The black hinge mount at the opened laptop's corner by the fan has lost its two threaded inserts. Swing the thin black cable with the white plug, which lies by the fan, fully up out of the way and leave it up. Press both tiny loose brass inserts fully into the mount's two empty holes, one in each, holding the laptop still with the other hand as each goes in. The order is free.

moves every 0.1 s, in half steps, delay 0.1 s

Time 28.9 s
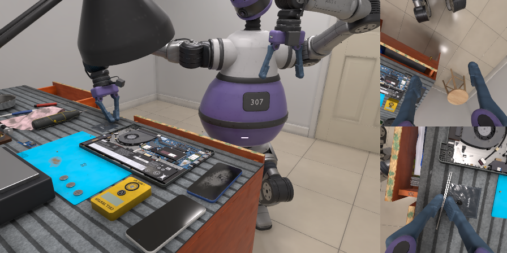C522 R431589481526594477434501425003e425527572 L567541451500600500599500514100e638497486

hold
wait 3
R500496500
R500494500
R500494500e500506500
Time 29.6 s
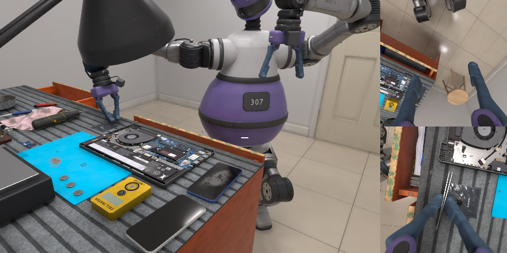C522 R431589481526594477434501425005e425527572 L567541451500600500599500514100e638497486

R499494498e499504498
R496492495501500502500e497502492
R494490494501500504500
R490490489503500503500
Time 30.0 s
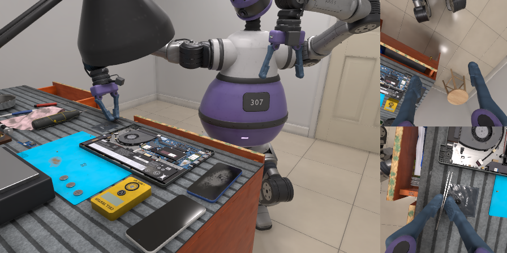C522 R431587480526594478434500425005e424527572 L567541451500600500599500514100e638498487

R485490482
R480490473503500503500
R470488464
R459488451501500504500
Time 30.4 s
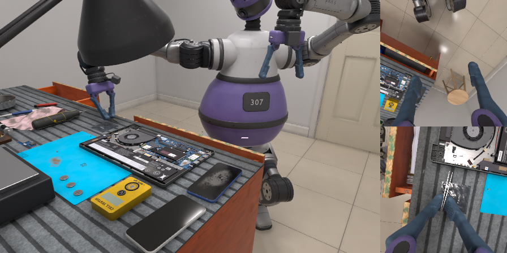C522 R427585475524595480434501425005e422527565 L567541451500600500599500514100e638498486

R451490441501500504500
R443492431503500503500
R437492425503500503500
R435496421501502504500
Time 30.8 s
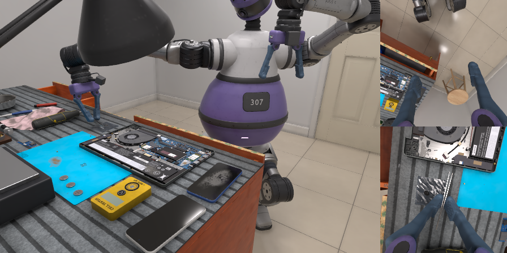C522 R417582464522596482434501425005e419529553 L567541451500600500599500514100e638498487

R435498421502502506500
R439502426502500506500
R447504436502500506500
R456506448
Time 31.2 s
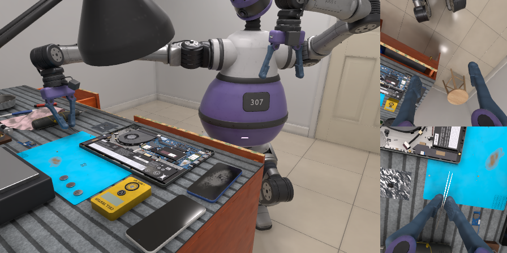C522 R403582447520597484434501425005e418534531 L567541451500600500599500514100e638498487

R466508459501500504500
R475508471502500506500
R482508479
R489508487501502504500
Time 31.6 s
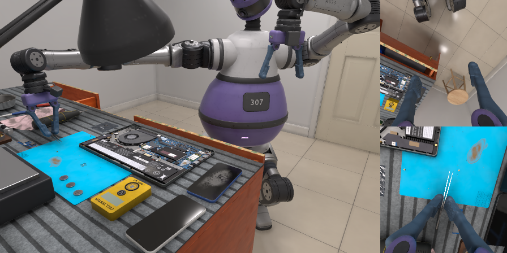C522 R395584437518597486434501425005e421538517 L567541450500600500599500514100e638498487

R493508492
R494506496
R497506497
hold
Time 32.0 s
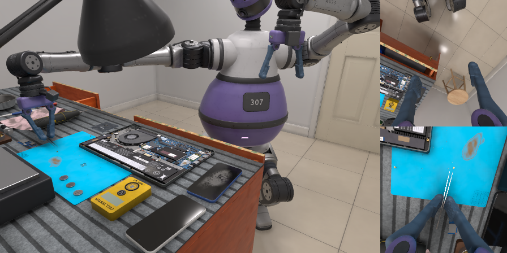C522 R393586435516598486433501426005e422539513 L567541451500600500599500514100e638498486

hold
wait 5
R501500497
R502502493501498502500
R504504492
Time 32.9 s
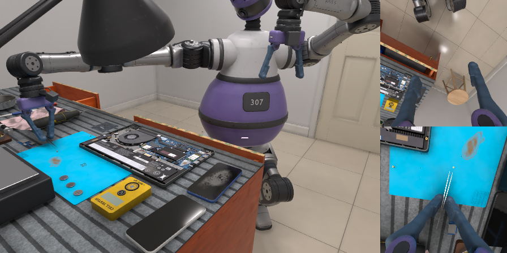C522 R393586435516598486433500426005e422539513 L567541451500600500599500514100e638498486

R504504494
R505504496
R505504496
R504502494
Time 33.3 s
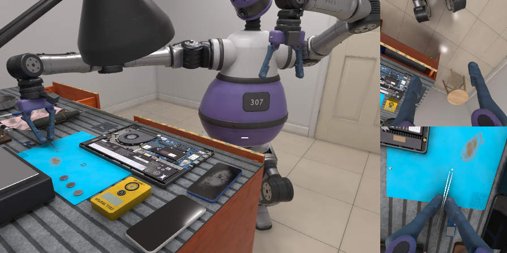C522 R394587434515598487434500425005e423539512 L567541451500600500599500514100e638498486

R504500494
R505500496
hold
hold
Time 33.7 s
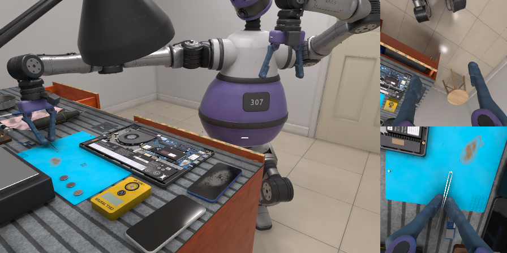C522 R395587432515598487434500425005e423540511 L567541451500600500599500514100e638498486

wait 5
R500498500500500500495
hold
hold
hold
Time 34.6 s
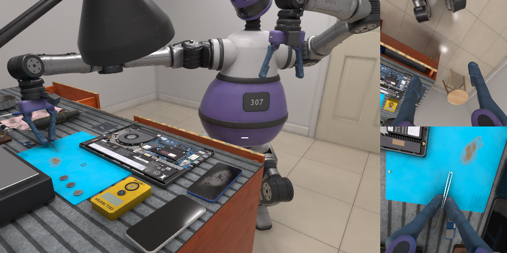C522 R395587433515598487434500425002e423540511 L567541451500600500599500514100e638498486

hold
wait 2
R500498500
R500496500
R500492500
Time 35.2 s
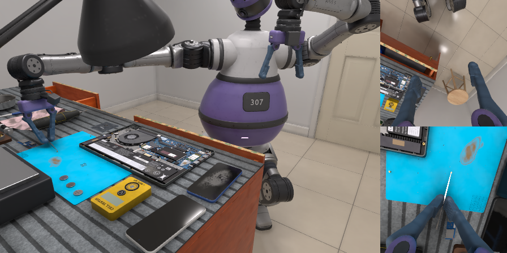C522 R395587432516598487434500425001e423539511 L567541451500600500599500514100e638498486

R500490500
R500492500
hold
hold
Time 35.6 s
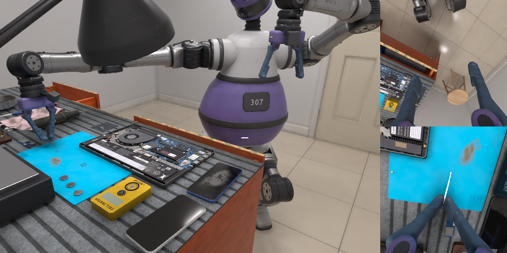C522 R395585432516598486434500425001e423539511 L567541451500600500599500514100e638498486

hold
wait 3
R510500498497500497500
R520502497494500496500
R524506496494500494500
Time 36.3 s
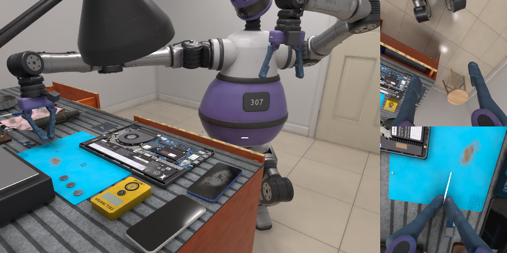C522 R396585432516598486434500425001e423539511 L567541451500600500599500514100e638498486

R524510496495500491500
R516512496495500491500
R508510499494500494500
R502508499
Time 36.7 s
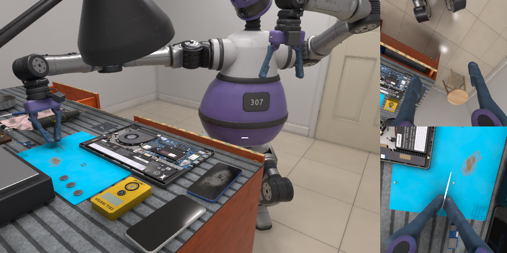C522 R401587431522596481434500425001e422539514 L567541451500600500599500514100e638498486

R500506500
hold
R500502500500500500510
R500500500500500500508
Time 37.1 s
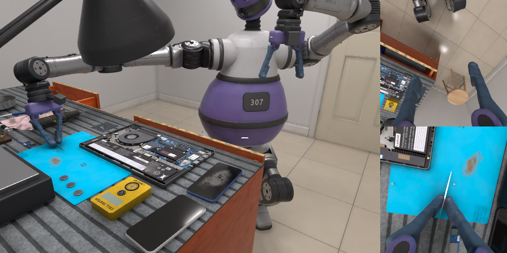C522 R401588431523595480434500425001e421539516 L567541451500600500599500514100e638498486

hold
hold
hold
R500500500499500498500
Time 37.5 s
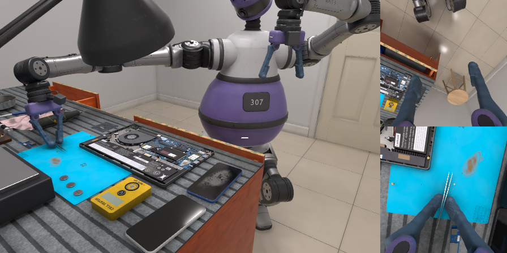C522 R401588431523595480434500425008e421539515 L567541451500600500599500514100e638498486

R500502500497500497500
R498502501497500497500
R499500503497500497500
hold
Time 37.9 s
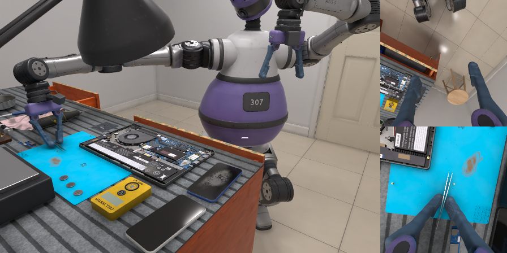C522 R401589432525594477434500425008e421539516 L567541451500600500599500514100e638498486

R500500500499500498500
hold
R500500500500500500503
R500500500500500500503
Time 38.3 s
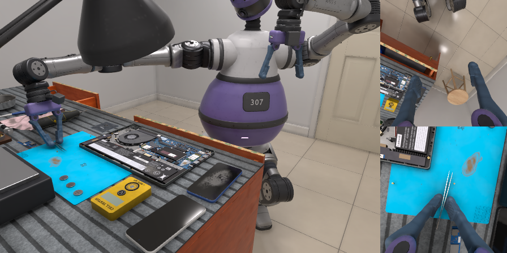C522 R401589432526594477434500425008e421539516 L567541451500600500599500514100e638498486

R500500500500500500503
R500500500500500500503
R500502500500500500497
hold
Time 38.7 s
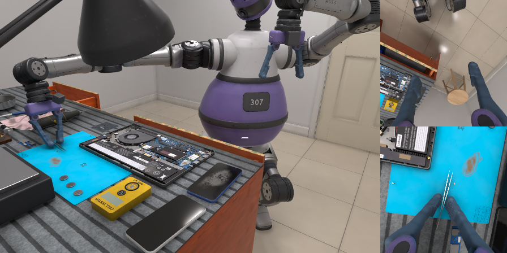C522 R401589432526594477434500425011e421539516 L567541451500600500599500514100e638498486

hold
hold
R500500500500500500497
hold
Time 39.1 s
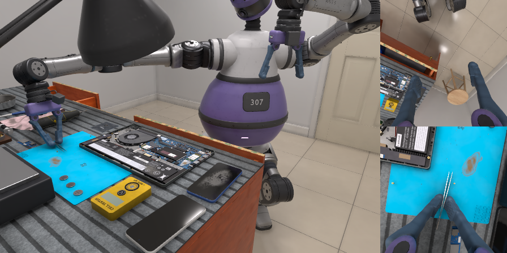C522 R401589432526594477434500425002e421539516 L567541451500600500599500514100e638498486

R500500500500500500506
hold
hold
hold
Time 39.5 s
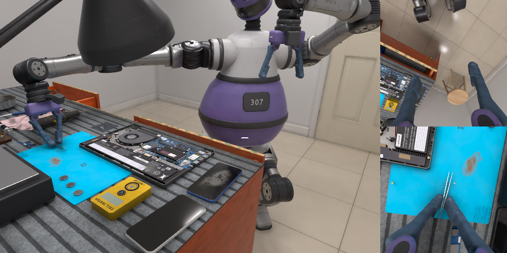C522 R401589432526594477434500425005e421539516 L567541451500600500599500514100e638498486

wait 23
R500500500500500500497
hold
hold
R500500500500500500505
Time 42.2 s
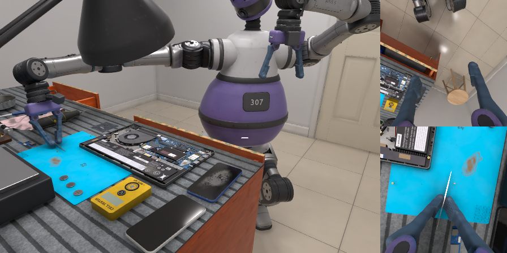C522 R401589432526594477434500425001e421539516 L567541451500600500599500514100e638498486

hold
hold
hold
hold
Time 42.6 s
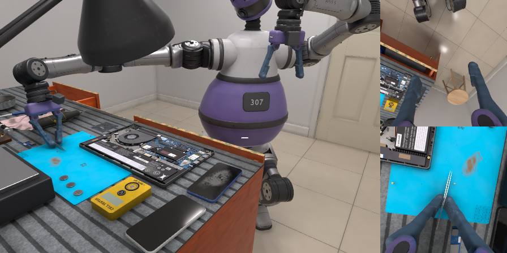C522 R401589432526594477434500425003e421539516 L567541451500600500599500514100e638498486

hold
hold
R500500500500500500504
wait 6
R500502500
R500504500
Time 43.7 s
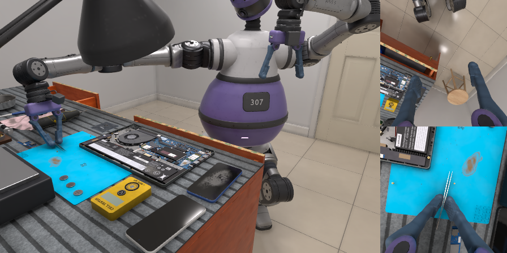C522 R401589432526594477434500425004e421539516 L567541451500600500599500514100e638498486

R500506500
hold
hold
hold
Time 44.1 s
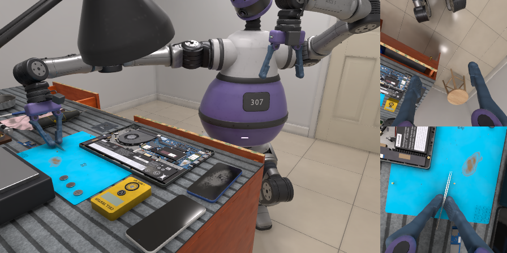C522 R401589432526594477434500425003e421539516 L568541451500600500599500514100e638498486

hold
R500502500
R500498500
hold
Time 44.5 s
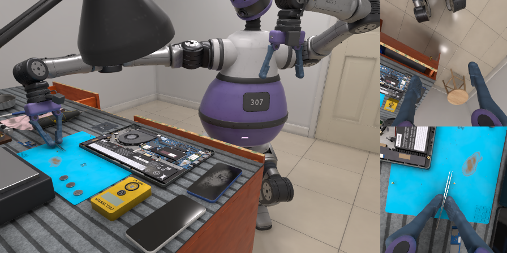C522 R401589432526594477434500425004e421539516 L567541451500600500599500514100e638498486

hold
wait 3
R498496501503500501500
R494490502503500503500
R485488505505500507500
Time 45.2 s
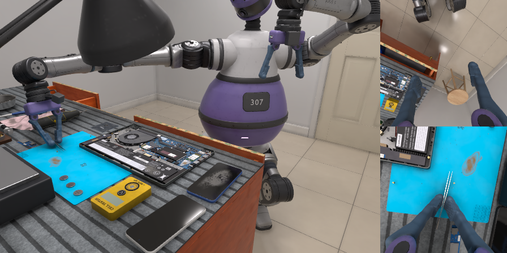C522 R400588432525594478434500425004e421539516 L567541451500600500599500514100e638498486

R472488510507500508500
R468494512507500508500
R472498510507500508500
R483502506507500508500
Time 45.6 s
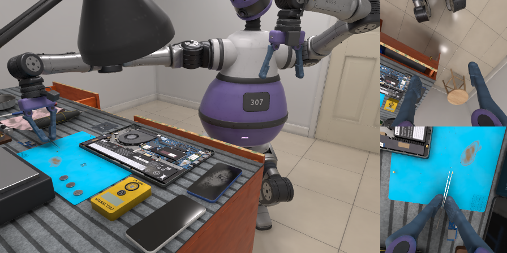C522 R394586434519597483434500425004e422539514 L567541451500600500599500514100e638498486

R492502501505500507500
R497500499504500505500
R500500500
hold
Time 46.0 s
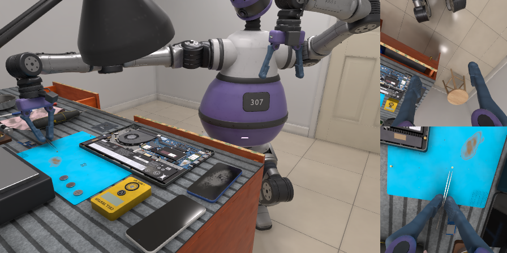C522 R393586434515598486434500425004e423539512 L567541451500600500599500514100e638498486

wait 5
R501502497
R503504497
R503504497
R503504497
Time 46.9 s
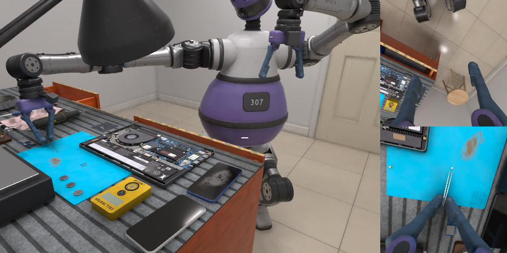C522 R393587434515598487434500425004e423540511 L567541451500600500599500514100e638498486

R504502494
R506502494
R505500496
R504500499
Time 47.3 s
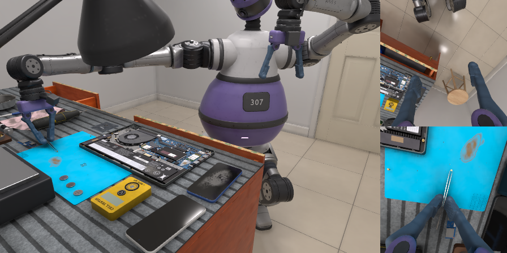C522 R394587433515598487434500425004e423540511 L567541451500600500599500514100e638498486

hold
hold
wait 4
R501500497
hold
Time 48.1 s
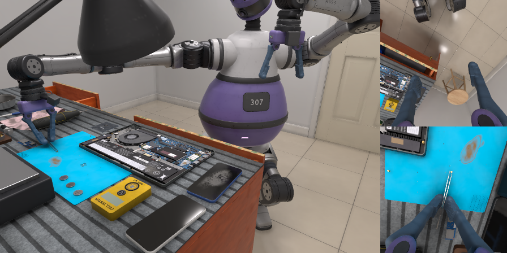C522 R395587433515598487434500425004e423540511 L567541451500600500599500514100e638498486

R501498497
hold
R500500500
hold
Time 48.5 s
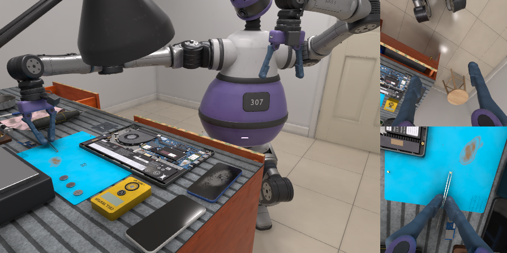C522 R395587432515598486434500425004e423540510 L567541451500600500599500514100e638498486

hold
hold
R500500500500500500495
hold
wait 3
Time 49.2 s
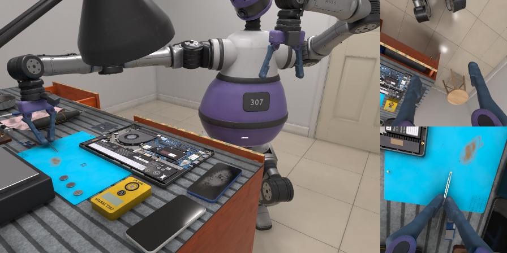C522 R395587432515598486434500425002e423540510 L567541451500600500599500514100e638498486

hold
hold
hold
R500498500
R500496500
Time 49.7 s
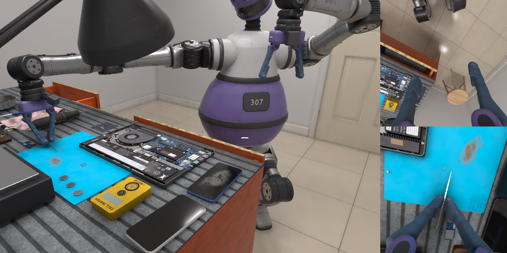C522 R395587432515598486434500425001e423540510 L567541451500600500599500514100e638498486

R500494500
R500492500
R500492500
R500494500
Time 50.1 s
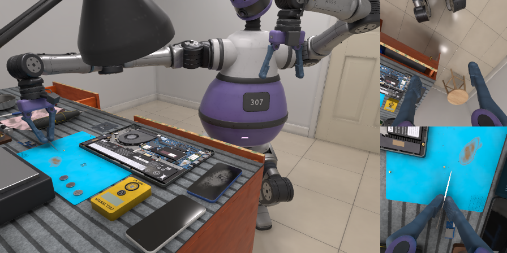C522 R395586432515598486434500425001e423540510 L567541451500600500599500514100e638498486

hold
hold
hold
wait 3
R501502496500490500500e502494493
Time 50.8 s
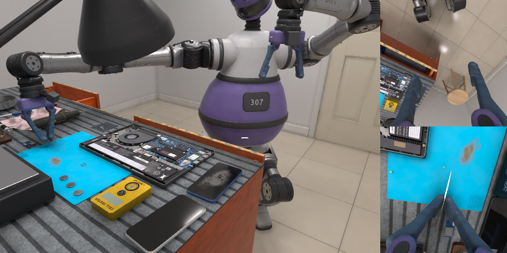C522 R395585432515598486434500425001e423540510 L567541451500600500599500514100e638498486

R502502493500478500500
R503504490501472502500
R505508490501470502500
R502508489501470502500
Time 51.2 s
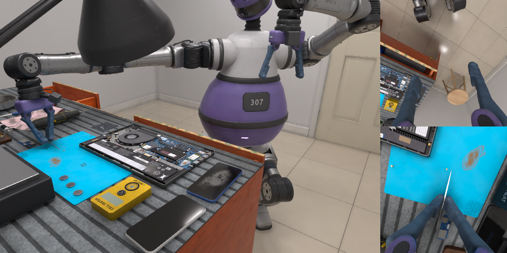C522 R395587430517598490450500414001e425539505 L567541451500600500599500514100e638498486

R500506489501474502500
R500504494501482502500
hold
R499500498500498500500
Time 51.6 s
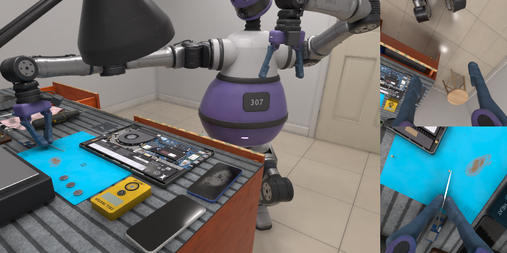C522 R395587429517598493462500407001e428540501 L567541451500600500599500514100e638498487

hold
hold
hold
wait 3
R501500502
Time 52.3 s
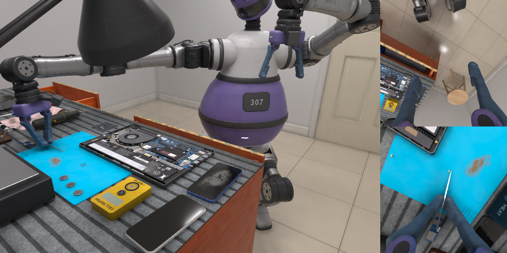C522 R395587429518598493463500407001e428540500 L567541451500600500599500514100e638498486

R501500504500498500500
hold
R501498502
R501498502
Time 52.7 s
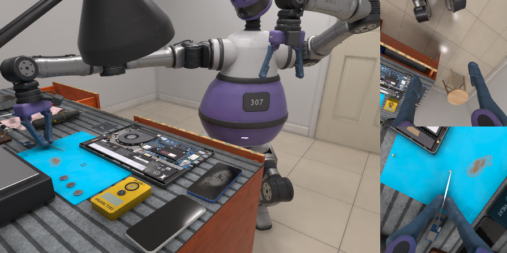C522 R395587429518598493463500407001e427540501 L567541451500600500599500514100e638498486

R501498504
hold
R501498502
R501498502
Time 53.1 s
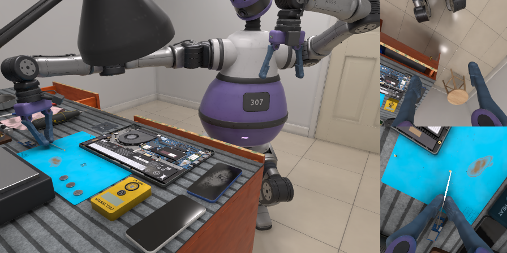C522 R396587430518598493463500407001e427540502 L567541451500600500599500514100e638498486

R501498502
R501498504
hold
R501498502
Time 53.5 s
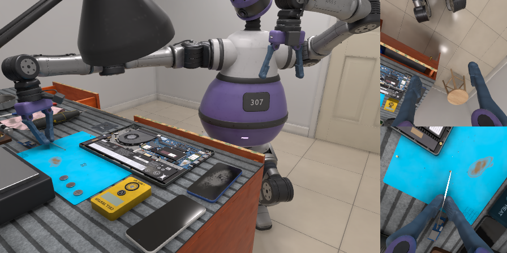C522 R396587430518598493463500407001e426539503 L567541451500600500599500514100e638498486

R501498502
R499498503
R495496504
R492496503
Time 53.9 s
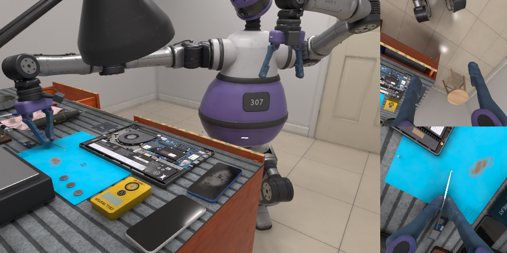C522 R396586431518598493463500407001e426539504 L567541451500600500599500514100e638498486

R490498502
hold
hold
hold
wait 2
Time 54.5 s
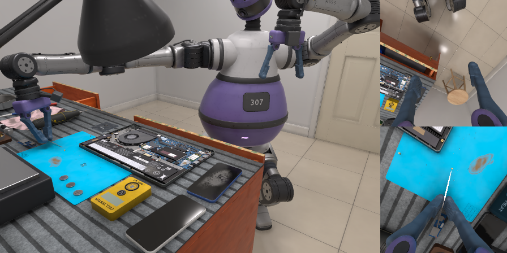C522 R394586431518598493463500407001e427539503 L567541451500600500599500514100e638498486

R502492495504502511500
R507488489507502521500
R510494488505500515500
R507504491
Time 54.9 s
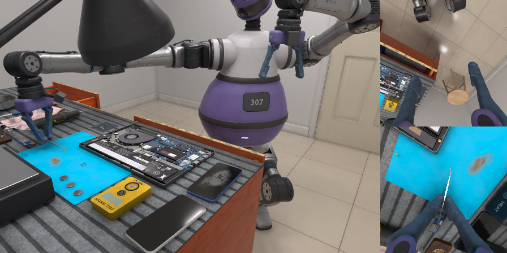C522 R395584430508600496463500407001e427539503 L568541451500600500599500514100e638498486

R504508494
R504506499
R503504501
hold
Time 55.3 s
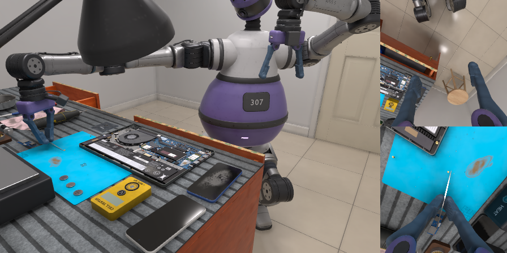C522 R396586429508600496463500407001e427539502 L567541451500600500599500514100e638498486

R501500504
R501500504
R501500504
R502500506502502499500
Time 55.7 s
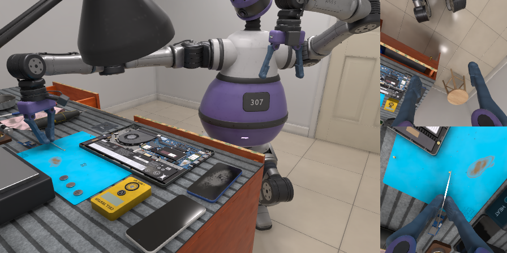C522 R397586429508600496463500407001e426539503 L567541451500600500599500514100e638498486

R503500508502504499500
R504500511500506500500
R505500513500508500500
R505500515500508500500
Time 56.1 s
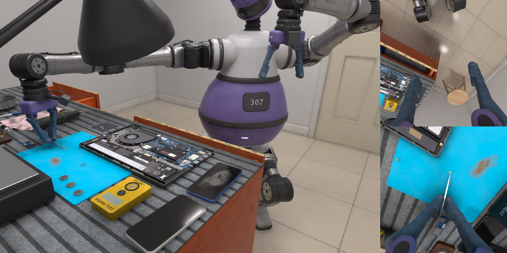C522 R397586432508600497459500409001e425539506 L567541451500600500599500514100e638498486

R509500518500508500500
R509500520500510500500
R511498519500512500500
R512500521499512498500
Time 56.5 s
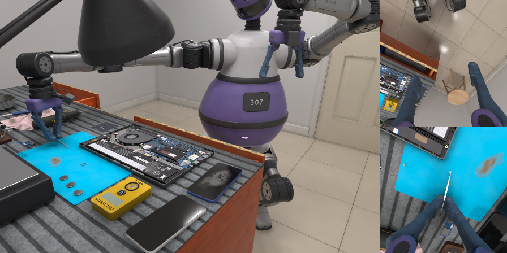C522 R399586435507600496453500412001e423539512 L567541451500600500599500514100e638498486

R510500522499510498500
R512500521500510500500
R513500519500512500500
R513500519500512500500
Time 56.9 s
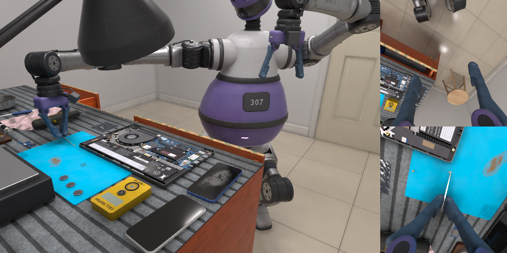C522 R402586441507600495444500417001e420537520 L567541451500600500599500514100e638498486

R513500519502510499500
R513500519501508497500
R513500519
R512500517
